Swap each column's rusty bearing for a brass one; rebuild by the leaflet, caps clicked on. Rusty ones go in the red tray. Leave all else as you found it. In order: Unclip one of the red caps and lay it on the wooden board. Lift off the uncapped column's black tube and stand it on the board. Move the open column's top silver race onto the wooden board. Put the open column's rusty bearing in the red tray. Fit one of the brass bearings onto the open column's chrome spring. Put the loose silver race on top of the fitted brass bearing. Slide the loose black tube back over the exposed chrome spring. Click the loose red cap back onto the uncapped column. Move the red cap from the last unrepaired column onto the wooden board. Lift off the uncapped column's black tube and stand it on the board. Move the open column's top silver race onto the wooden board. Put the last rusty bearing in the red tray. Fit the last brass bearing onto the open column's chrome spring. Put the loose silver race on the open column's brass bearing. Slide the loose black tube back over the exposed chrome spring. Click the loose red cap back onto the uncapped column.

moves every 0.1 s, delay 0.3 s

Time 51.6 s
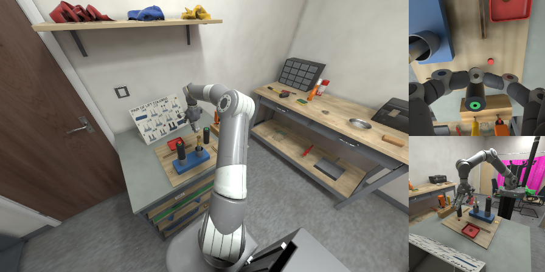C543 R483652434500600501459499591017t500478658i530607670m500518661r470608670e527561350

R513470463e505473464
R512477462e503475462
R511486467e502481468
R508496477
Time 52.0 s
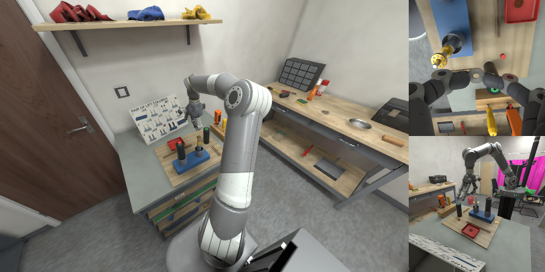C543 R488636420500600501459499591017t500478658i530607670m500518661r470608670e530547335

R505502487
R502502495
hold
R500500500499500499500
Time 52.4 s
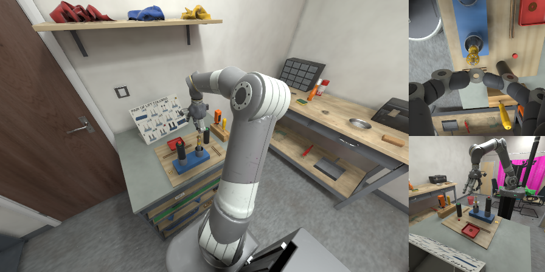C543 R492631407500600501459499591017t500478658i530607670m500518661r470608670e531538320

hold
hold
R500508500
R500517500
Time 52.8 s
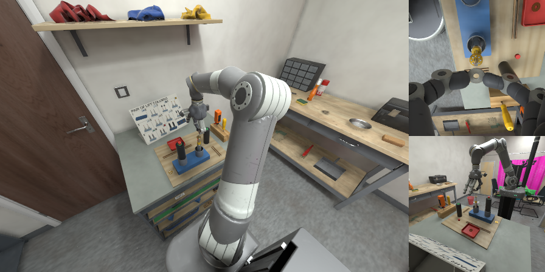C543 R492632406500600500459500591017t500478658i530607670m500518661r470608670e531537319

R500520500
R500518500
R500514499
R500511499
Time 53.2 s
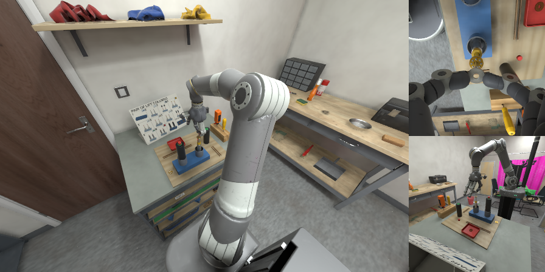C543 R492637406501600500459501591017t500478658i530607670m500518661r470608670e532538321

R500511500
R500511500
R501507500
hold
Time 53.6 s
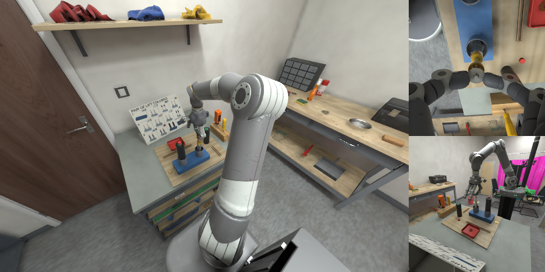C543 R492643406500600500459501591017t500478658i530607670m500518661r470608670e532539323

hold
hold
R500499500t500502499i500499500m500496498
R500497500t500501500i500499500m500499500
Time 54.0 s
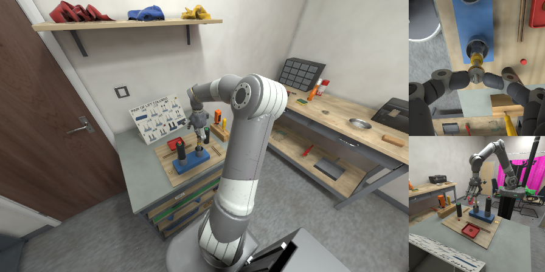C543 R492645406500600500459500591017t500478658i530607670m500518661r470608670e533540324

R500492500t500499500i500501500m500501500
R500487501t500498500m500502500
R501486504t500496500m500504500
R503489509t500490500i500507495m500511500r500508495
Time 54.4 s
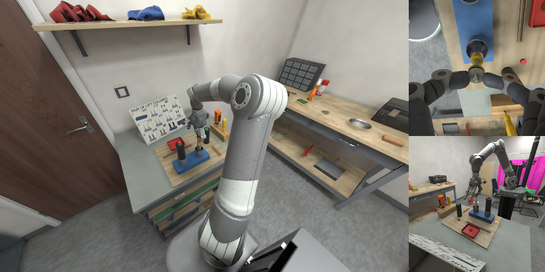C543 R492644406500600500459500591017t500478658i530606670m500518661r470608670e533540324

R507495521t500485503m500518505r500512491e507510515
R510502533t500486505i500508494r500511491
R513510542i500508493r500508493
R514516545i500508493r500510491
